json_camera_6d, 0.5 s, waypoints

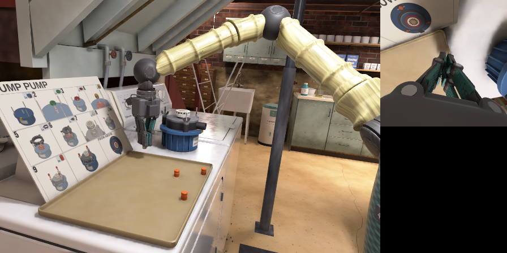R -155 47 901, -7 97 24, 76 -10 64, 3. Camera 342, 7 -97 -24
{"arm": {"position": [-0.155, 0.047, 0.901], "rotation": [-0.646, -0.232, 0.727, 0.760, -0.103, 0.642], "gripper": 0.003}}

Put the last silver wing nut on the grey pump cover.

{"arm": {"position": [-0.084, -0.087, 0.932], "rotation": [-0.622, -0.233, 0.747, 0.779, -0.090, 0.621], "gripper": 0.000}}
